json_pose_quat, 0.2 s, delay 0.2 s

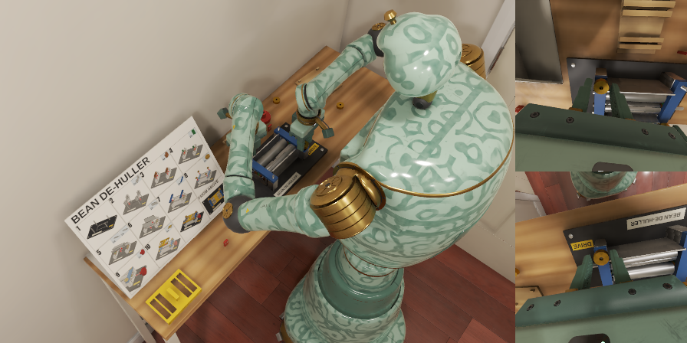R 336 -72 86, 0 -1 -100, -3 100 -1, 31. L 438 77 87, 0 0 -100, -18 -98 0, 31. Base. Camera -138 708 1286, 36 -42 -83, -76 -65 0
{"right": {"position": [0.336, -0.072, 0.086], "rotation": [0.000, 0.015, -1.000, 0.003], "gripper": 0.031}, "left": {"position": [0.438, 0.077, 0.087], "rotation": [0.001, 0.996, -0.089, 0.000], "gripper": 0.031}, "base": [0.000, 0.000, 0.000]}

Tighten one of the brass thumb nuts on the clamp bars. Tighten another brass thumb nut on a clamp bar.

{"right": {"position": [0.335, -0.073, 0.086], "rotation": [-0.002, -0.046, -0.999, 0.001], "gripper": 0.019}, "left": {"position": [0.437, 0.077, 0.087], "rotation": [0.000, 0.988, -0.151, 0.001], "gripper": 0.017}}
